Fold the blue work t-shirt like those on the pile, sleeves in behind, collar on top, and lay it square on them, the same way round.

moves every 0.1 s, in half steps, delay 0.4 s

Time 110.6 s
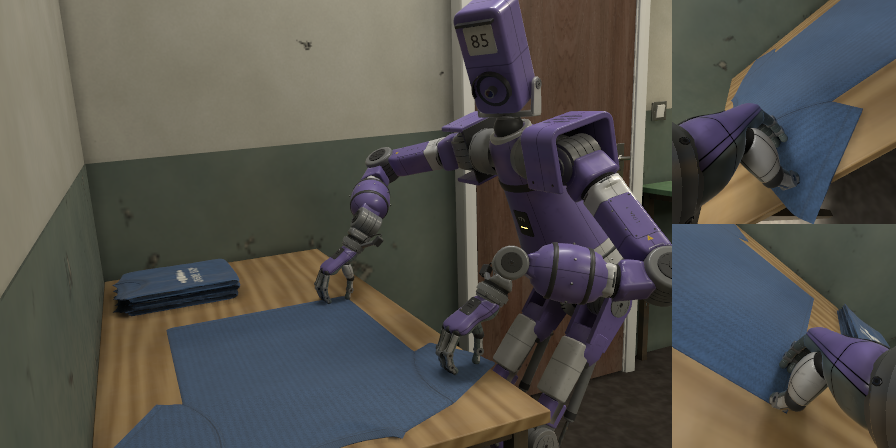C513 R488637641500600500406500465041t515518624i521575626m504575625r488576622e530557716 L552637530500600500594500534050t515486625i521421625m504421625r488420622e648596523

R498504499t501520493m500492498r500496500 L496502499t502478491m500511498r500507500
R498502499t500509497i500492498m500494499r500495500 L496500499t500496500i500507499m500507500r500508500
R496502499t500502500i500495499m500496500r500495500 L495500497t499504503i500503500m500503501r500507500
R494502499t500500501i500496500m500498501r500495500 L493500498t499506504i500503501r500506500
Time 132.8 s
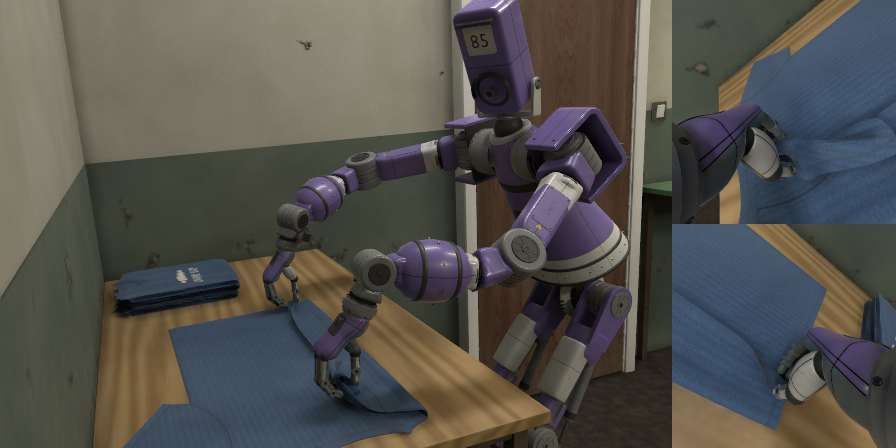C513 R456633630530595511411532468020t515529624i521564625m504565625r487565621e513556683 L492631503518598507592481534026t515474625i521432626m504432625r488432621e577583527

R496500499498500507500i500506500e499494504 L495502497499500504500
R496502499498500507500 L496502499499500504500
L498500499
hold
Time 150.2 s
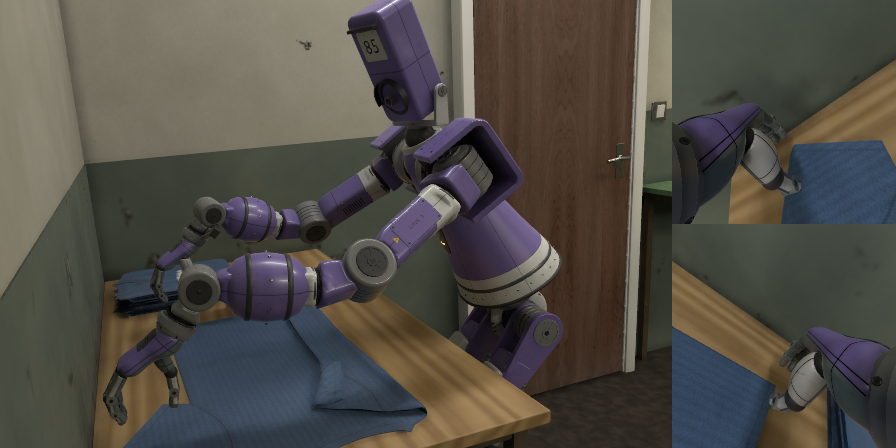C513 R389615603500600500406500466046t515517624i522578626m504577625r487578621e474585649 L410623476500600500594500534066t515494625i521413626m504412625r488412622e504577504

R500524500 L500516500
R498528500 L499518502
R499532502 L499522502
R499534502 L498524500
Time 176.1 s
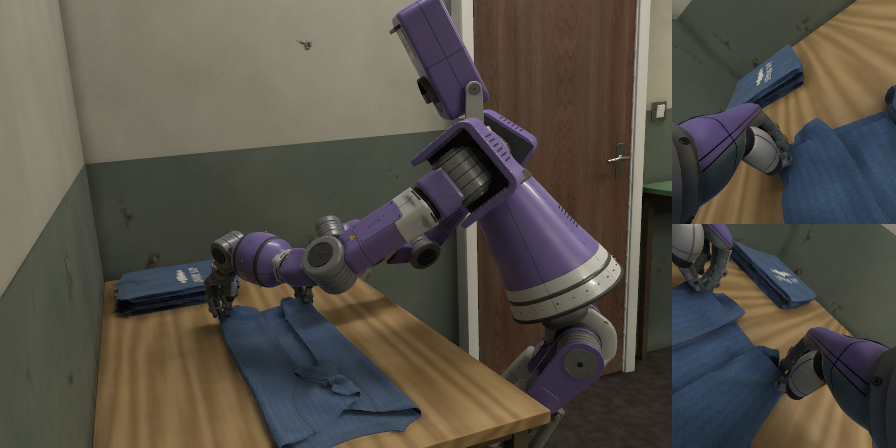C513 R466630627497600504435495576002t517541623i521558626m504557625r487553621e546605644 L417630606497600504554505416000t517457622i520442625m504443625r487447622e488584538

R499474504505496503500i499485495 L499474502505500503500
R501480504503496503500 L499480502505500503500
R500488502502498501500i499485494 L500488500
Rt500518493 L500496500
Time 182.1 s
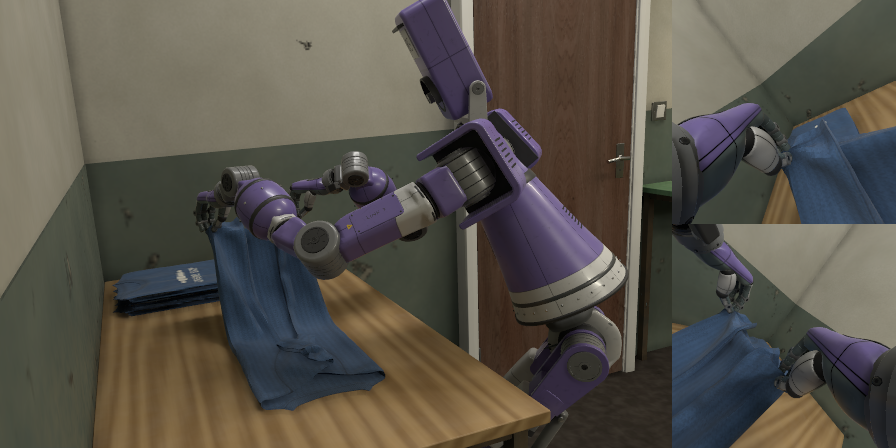C513 R463578637460589521421455542000t518542623i521558626m504555625r487550621e542591663 L412578616472591531560542432000t516457622i520442625m504443625r487447622e484575535

B493508500
B493508500
B493507500
B492507500
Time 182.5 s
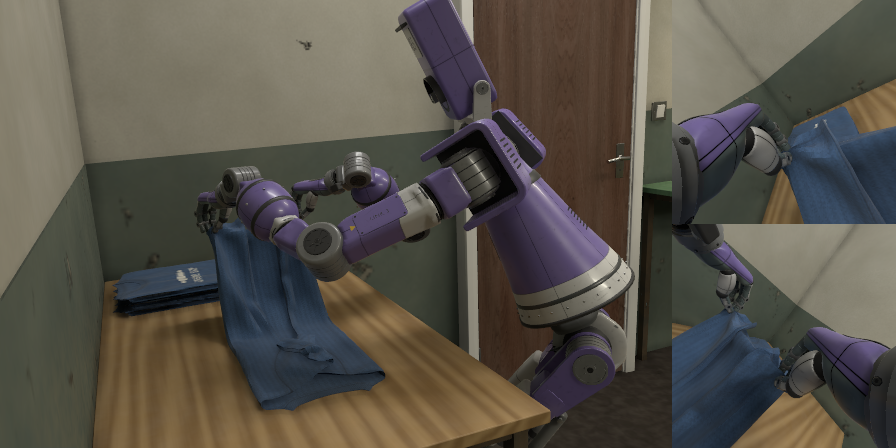C513 R465578634460589521421455542000t518542623i521558626m504555625r487550621e544591659 L414578613472591531560542432000t516457622i520442625m504443625r487447622e486575531

B492508500
B493508500
B493507500
B494507500
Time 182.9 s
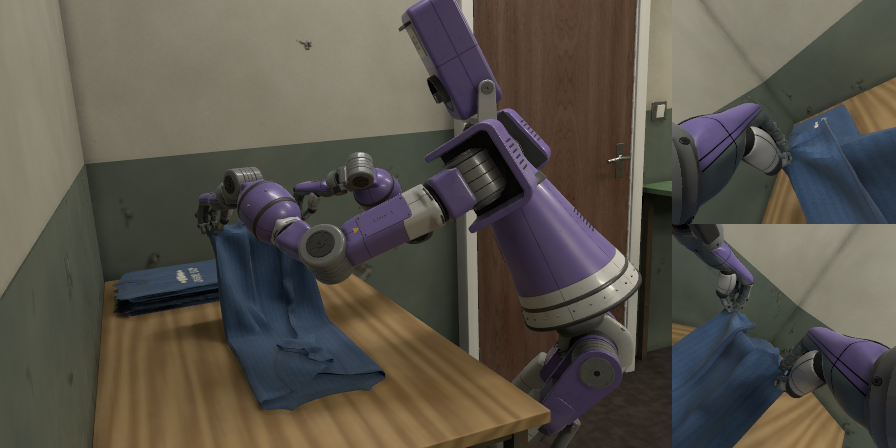C513 R467578629460589521421455542000t518542623i521558626m504555625r487550621e546591654 L416578608472591531561542432000t516457622i520442625m504443625r487447622e488575526

B494507500
B494507500
B494506500
B494505500
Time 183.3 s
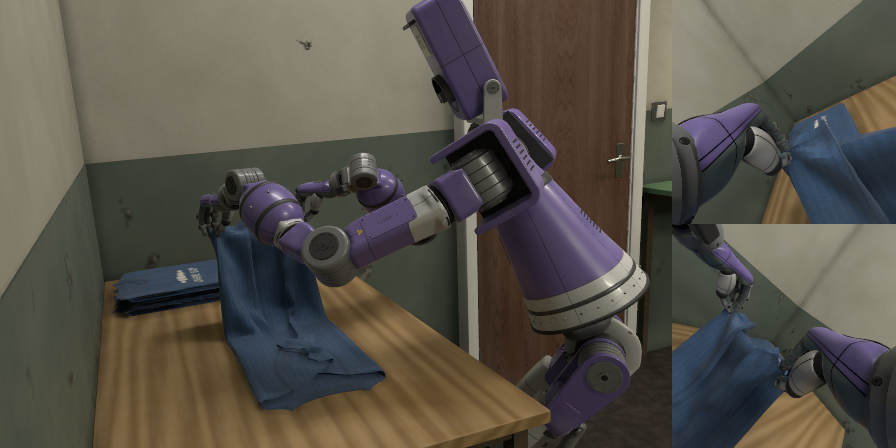C513 R468578625460589521421455542000t518542623i521558626m504555625r487550621e547591650 L417578604472591531561542432000t516457622i520442625m504443625r487447622e489575522

B495505500
B496505500
B496504500
B497503500
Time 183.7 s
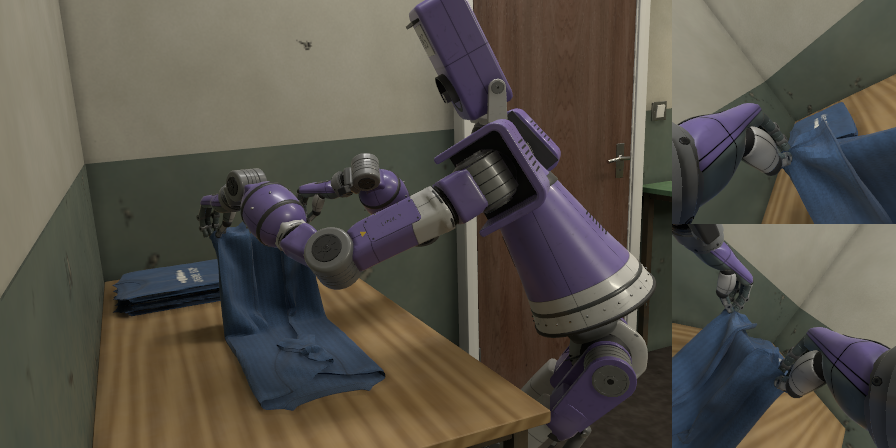C513 R469578621460589521421455542000t518542623i521558626m504555625r487550621e548591647 L418578600472591531561542432000t516457622i520442625m504443625r487447622e490575519

B498502500
B498502500
hold
hold
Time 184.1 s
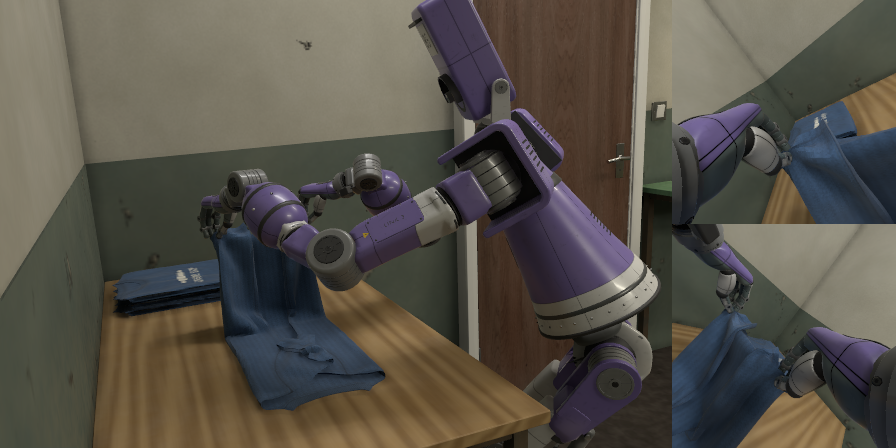C513 R470578619460589521421455542000t518542623i521558626m504555625r487550621e549591644 L419578597472591531561542432000t516457622i520442625m504443625r487447622e491575516

hold
hold
hold
hold
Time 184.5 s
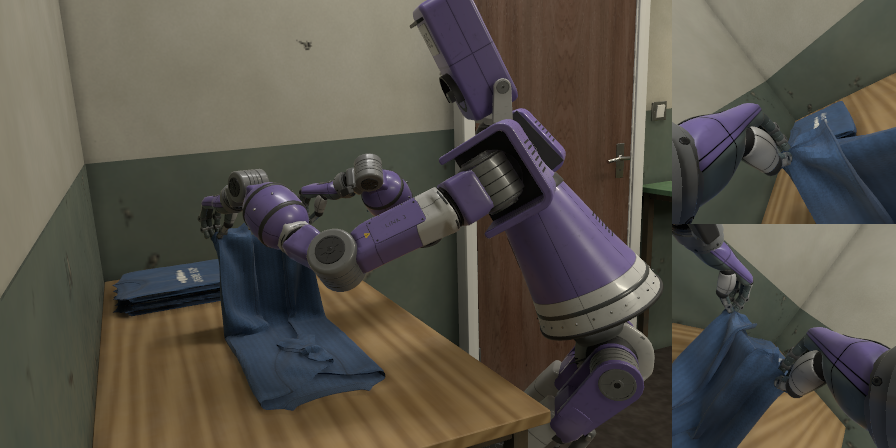C513 R471578618460589521421455542000t518542623i521558626m504555625r487550621e550591643 L420578597472591531560542432000t516457622i520442625m504443625r487447622e492575515

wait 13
R504494493500498502500 L504494493
R506488484500496502500 L506488484502498501500
R509486477500494502500 L507486478503496503500
R510486475500492502500 L508486475
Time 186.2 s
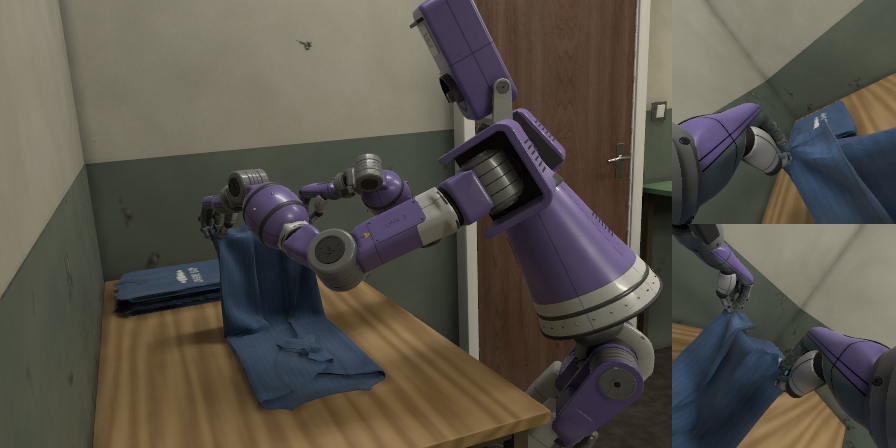C513 R471578618460589521421455542000t518542623i521558626m504555625r487550621e550591643 L420578597472591531560542432000t516457622i520442625m504443625r487447622e492575515

R510486475500492502500 L512486474502496501500
R512486474500492502500 L512486472
R513486470502490501500 L513488470502496500500
R514486466502490501500 L513488468502494500500
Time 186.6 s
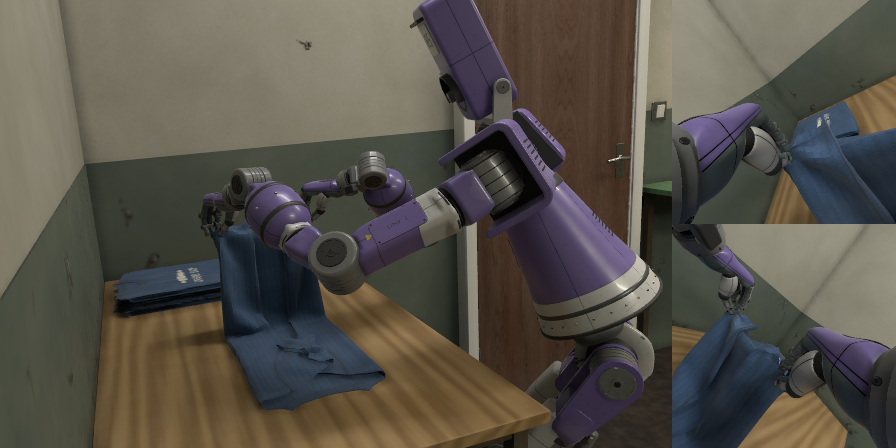C513 R472575614458588520421453539000t518542623i521558626m504555625r487550621e549591642 L421575593470590532561544434000t516457622i520442625m504443625r487447622e492576512

R516490463500488502500 L514490466500494500500
R516492463500488500500 L515494461500494500500
R515496461500488500500 L515496461500494500500
R517498459500486500500 L517498459500494500500
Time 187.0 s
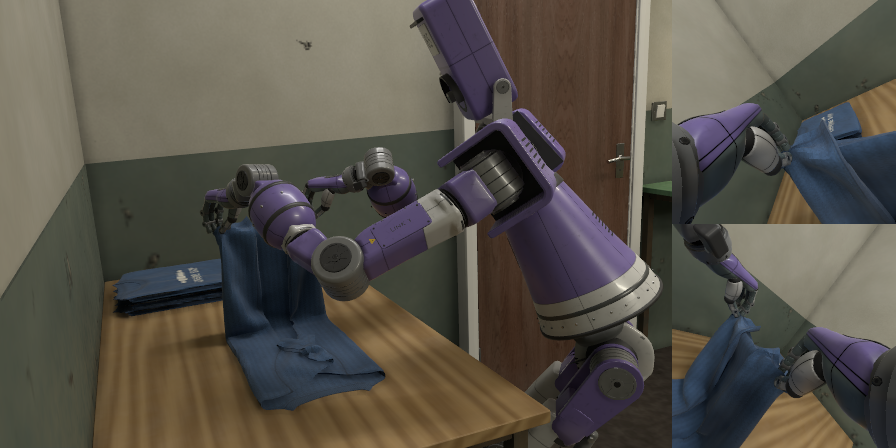C513 R475572608455588518419452533000t518542623i521558626m504555625r487550621e548590640 L424572587469589532563545437000t516457622i520442625m504443625r487447622e494577506

R520504454500484498500e495500489 L518504455498492499500
R521506452499484496500 L519506452497492497500
R521510450499482494500 L519510450497490495500
R520514448498482492500 L520514448496490493500
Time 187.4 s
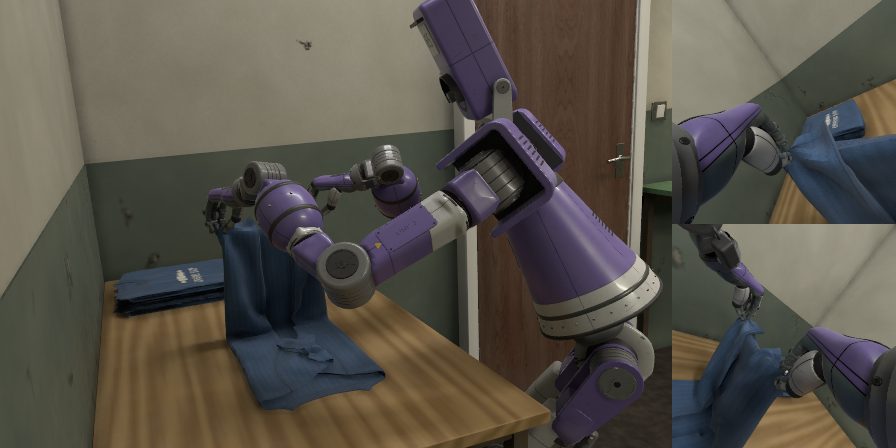C513 R478571599453587514416451525000t518542623i521558626m504555625r487550621e546591638 L427571579467589531566545440000t516457622i520442625m504442625r487447622e496578499

R520516448498482490500 L520516448494490493500
R520516448498482490500 L521516450494490493500
R520518448500482492500 L521520450494490493500
R521520450500484492500 L519522450496490493500
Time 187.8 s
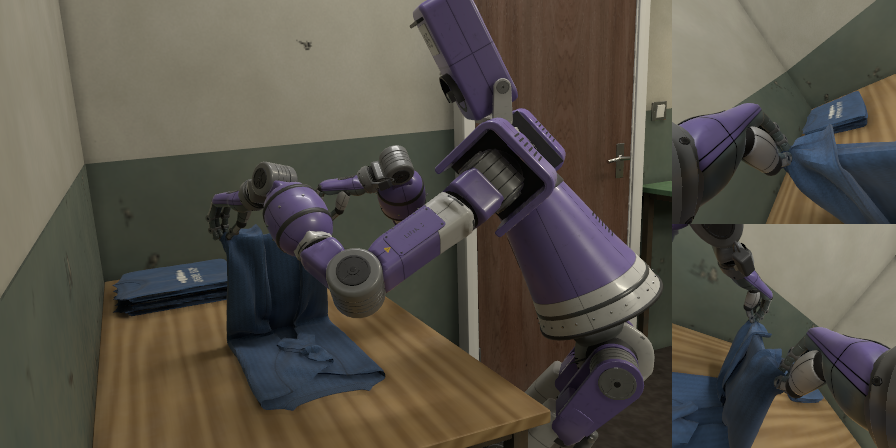C513 R483573588455589508412454514000t518542623i521558626m504555625r487550621e545591634 L432573568467590527571543444000t516457622i520442625m504442625r487447622e500578490

R519524450500484492500 L517524451496490493500
R518528448498484492500 L517528451494488493500
R517532451498484492500 L517534453494488493500
R517536453500484492500e505510486 L516536455496490493500
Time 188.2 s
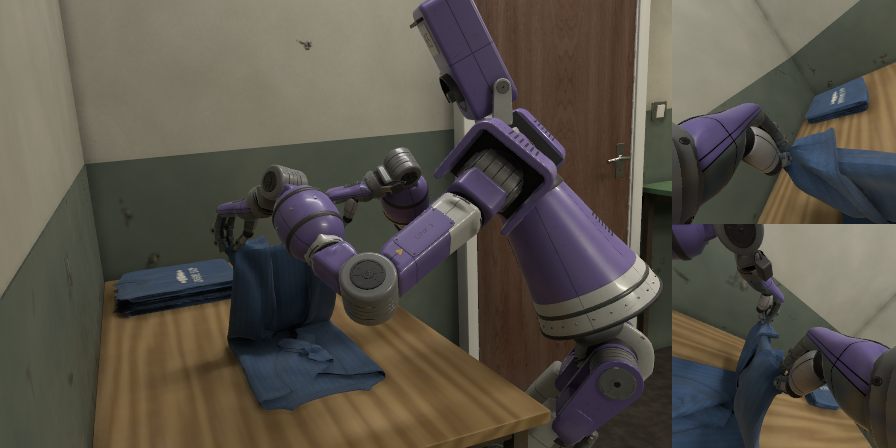C513 R487577577460592502408460503000t518542623i521558626m504555625r487550621e545593629 L436577556470593521577537448000t516457622i520442625m504442625r487447622e505578481

R516536455502486491500e503508487 L514536457496492491500
R514536457502488491500e499500494 L514538457496492491500
R515538459502488491500e494492501 L515538459496492491500
R515540461502490489500e496496499 L515542461496494491500
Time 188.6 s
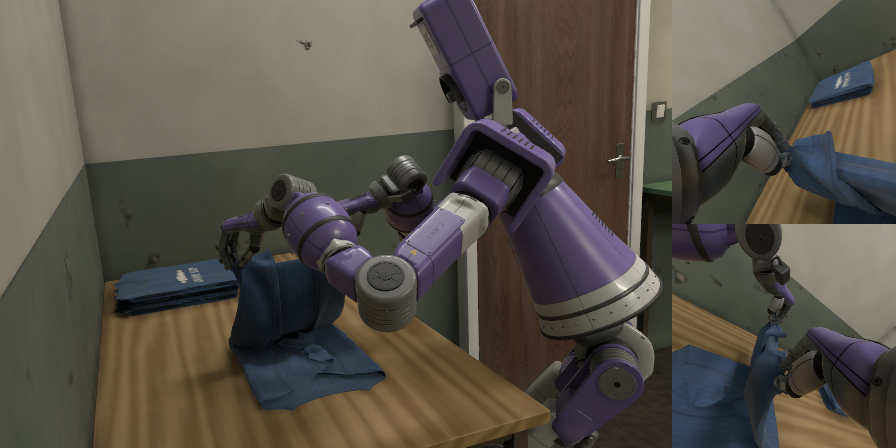C513 R492583565466594497406466492000t519542623i521558626m504554625r487550621e546596624 L440583545473595515583531453000t516457622i520442625m504442625r487447622e511577472

R514542464502490489500e492492502 L512542464496494491500
R512544464502490489500e492490502 L512544466496494491500e523484474
R511544469502490489500e494492501 L511546469496496493500
R511544469500492490500e492492502 L511546469496496493500
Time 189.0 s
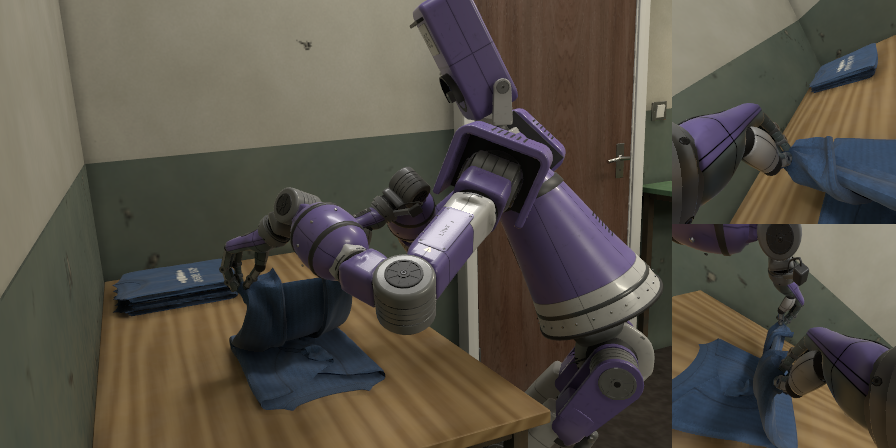C513 R495592556473596496405473482000t519542623i521558626m504554625r487550621e545596622 L444592536478597511587524457000t516457622i520442625m504442625r487447622e517576464

R510542473500494492500e496496499 L510544473496496493500
R508540475501494494500e496494499 L507540478497496495500
R507538480501494494500e493488504 L506538480497498495500
R506538482501496494500e489484505 L506538482497498495500
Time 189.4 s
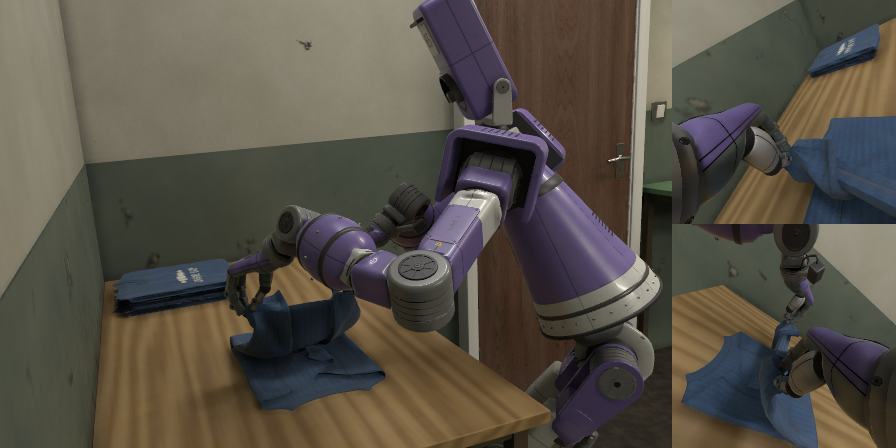C513 R498602548481598496405480475000t519542623i521558626m504554625r487550621e544595622 L447602529484598508590518460000t516457622i520442625m504442625r487447622e523573459

R504534485501496494500e486482503 L504534485
R505532486501496496500e486482503 L505534486500498498500
R503530489501498496500e494492499 L503530487499498496500
R503528489 L503530489
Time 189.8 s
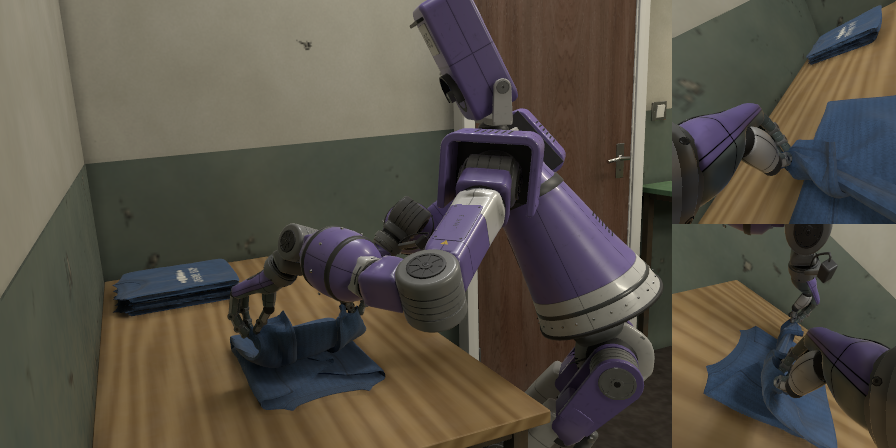C513 R500611543486599496405486472000t519542623i521558626m504554625r487550621e542593622 L449611524489599505592512462000t516457622i520442625m504442625r487447622e526572456

R504528491501498498500 L504528491
R504524493501498498500 L502524493500500498500
R502520493 L501522496
R501518496500500498500 L501518496
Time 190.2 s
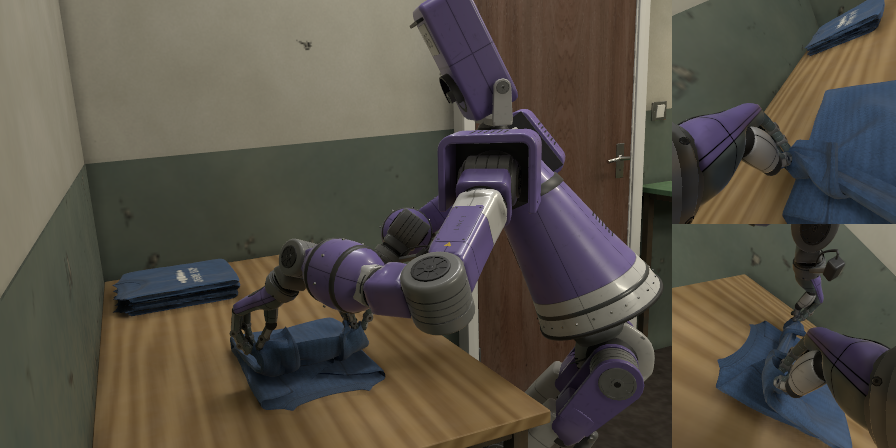C513 R501618540490599497405489470000t519542623i521558626m504554625r487550621e540590623 L450618521491599504592510463000t516457622i520442625m504442625r487447622e528573455

R501512498 L501510498
hold
hold
L500500500
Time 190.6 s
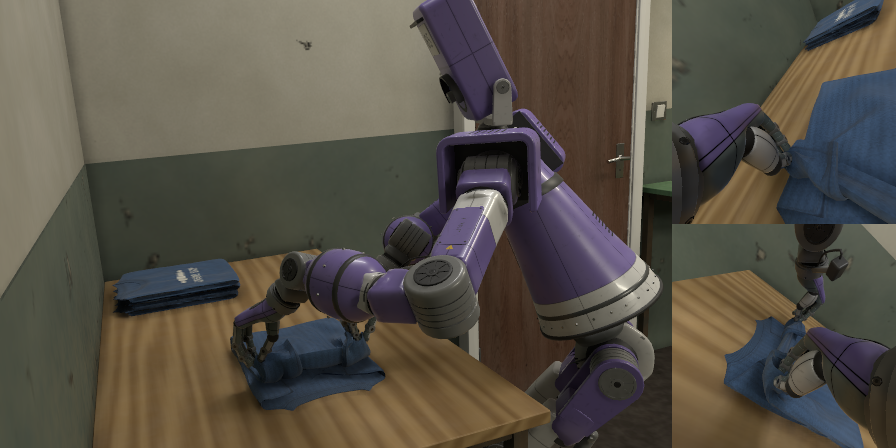C513 R502623538491600497405491469000t519542623i521558626m504554625r487550621e541592621 L450623519492600504592509463000t516457622i520442625m504442625r487447622e530574455

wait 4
R498490507500502502500 L496490507
R495478514499502504500 L494480516500500502500
R494472518497504505500 L493476522501502504500
R494470520498504507500 L492474525501502506500
R494468520499506506500e494486516 L492472527501502506500
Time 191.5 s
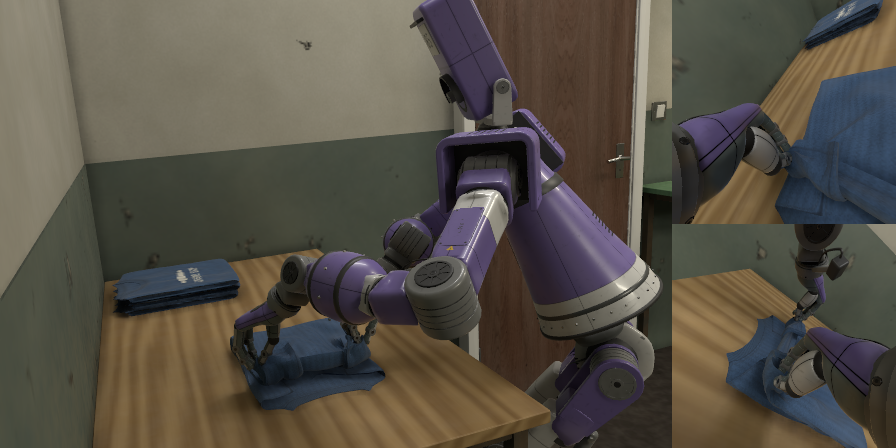C513 R502624538492600497405491469000t519542623i521558626m504554625r487550621e542592621 L451624519492600504592509463000t516457622i520442625m504442625r487447622e530575455

R493466522499506506500 L491468529503504505500
R492466525498506507500 L489468529503504505500
R492464527498508509500 L488468534503504505500
R491464531498508509500 L488468536501504506500
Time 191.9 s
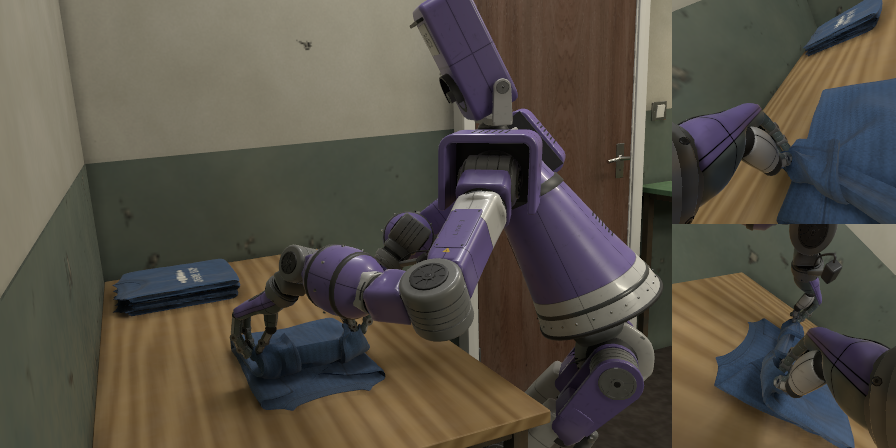C513 R501618542487599496405487472000t519542623i521558626m504554625r487550621e541591624 L449619523489599504592512462000t516457622i520442625m504442625r487447622e528576457

R489464531498508509500 L488470536502504508500
R488466534500510508500 L487470538504506507500
R489466538500510508500 L485472541504506507500
R486464545498512509500e498482527 L484472545504506507500
